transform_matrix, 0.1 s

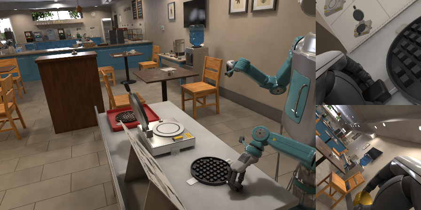R 374 -505 306, 9 -62 -78, 27 -74 61, 13, tips 16 27 124, 16 65 126, 7 45 63. L 368 243 21, 8 10 -99, -64 -76 -13, 27, tips 15 -24 124, 20 -66 125, 4 -67 125. Base. Camera 460 995 652, 25 -90 -35, -97 -25 -6
right matrix: 0.959 0.269 0.085 0.374 0.262 -0.741 -0.618 -0.505 -0.103 0.615 -0.782 0.306; gripper: 0.013; thumb: 0.016 0.027 0.124; index: 0.016 0.065 0.126; middle: 0.007 0.045 0.063
left matrix: 0.763 -0.641 0.082 0.368 -0.647 -0.756 0.100 0.243 -0.002 -0.129 -0.992 0.021; gripper: 0.027; thumb: 0.015 -0.024 0.124; index: 0.020 -0.066 0.125; middle: 0.004 -0.067 0.125
base: 0.000 0.000 0.000

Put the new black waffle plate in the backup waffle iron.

right matrix: 0.959 0.269 0.085 0.374 0.262 -0.741 -0.618 -0.504 -0.103 0.615 -0.782 0.307; gripper: 0.000; thumb: 0.017 0.043 0.120; index: 0.017 0.049 0.120
left matrix: 0.790 -0.607 0.084 0.364 -0.613 -0.783 0.110 0.238 -0.001 -0.138 -0.990 0.021; gripper: 0.012; thumb: 0.020 -0.044 0.119; index: 0.020 -0.054 0.121; middle: 0.004 -0.061 0.123
